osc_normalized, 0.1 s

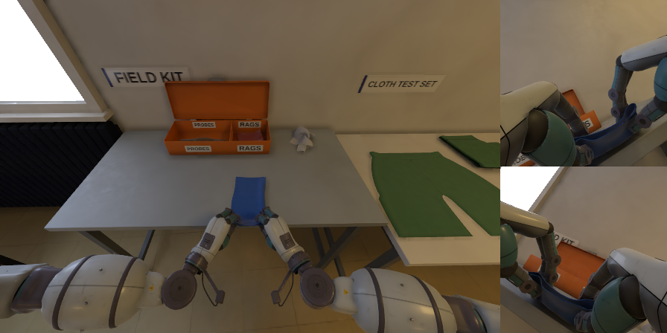R 509 -38 853, 67 38 -64, 60 22 77, 0, tips 22 51 151, 29 70 154, 5 71 154. L 510 57 854, 69 -36 -63, -61 19 -77, 0, tips 22 -50 152, 29 -68 153, 6 -64 154. Base. Head 0 45. Camera 196 0 1446, 71 0 -71, 0 -100 0

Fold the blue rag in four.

[0.023, -0.003, 0.026, -0.005, 0.068, 0.000, 1.00, 0.000, 0.000, 0.000, 0.000, 0.000, 0.000, 0.000, 0.000, 0.000, 0.020, -0.003, 0.024, -0.001, 0.068, 0.002, 0.99, 0.000, 0.000, 0.000, 0.000, 0.000, 0.000, 0.000, 0.000, 0.000, 0.000, 0.000, 0.000, 0.000, 0.000]
